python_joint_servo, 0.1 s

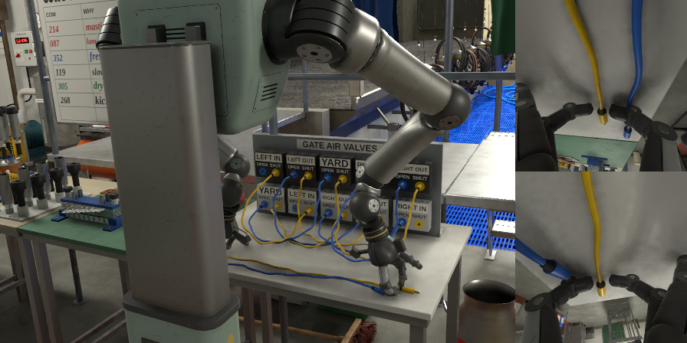R joints 56 35 -114 89 -64 -42 155, 365 -305 2, 5 -37 -93, 100 -5 7, 20, tips 0 -20 128, 23 103 129, 0 18 131, -23 102 129. L joints 57 27 -118 92 -65 -47 152, 361 243 4, 15 34 -93, -98 18 -9, 21, tips 0 20 129, 23 -101 131, 0 -18 130, -23 -100 132. Torso joints 922. Base. Camera -842 -633 668, 83 49 -27, 50 -87 -6
right.servo_j([0.978, 0.606, -1.995, 1.556, -1.116, -0.729, 2.697])
right.gripper.move(0.020)
right.move_thumb(0.000, -0.020, 0.128)
right.move_index(0.023, 0.103, 0.129)
right.move_middle(0.000, 0.018, 0.131)
right.move_ring(-0.023, 0.102, 0.129)
left.servo_j([0.991, 0.474, -2.065, 1.603, -1.131, -0.817, 2.659])
left.gripper.move(0.021)
left.move_thumb(0.000, 0.020, 0.129)
left.move_index(0.023, -0.101, 0.131)
left.move_middle(0.000, -0.018, 0.130)
left.move_ring(-0.023, -0.100, 0.132)
torso.move(0.922)
base.move(0.000, 0.000, 0.000)

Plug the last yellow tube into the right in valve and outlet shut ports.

right.servo_j([0.977, 0.612, -1.997, 1.553, -1.103, -0.731, 2.686])
right.gripper.move(0.011)
right.move_thumb(0.000, -0.015, 0.129)
right.move_middle(0.000, 0.013, 0.131)
right.move_ring(-0.023, 0.103, 0.130)
left.servo_j([0.987, 0.472, -2.067, 1.599, -1.119, -0.826, 2.658])
left.gripper.move(0.011)
left.move_thumb(0.000, 0.015, 0.129)
left.move_index(0.023, -0.103, 0.128)
left.move_middle(0.000, -0.013, 0.130)
left.move_ring(-0.023, -0.103, 0.129)
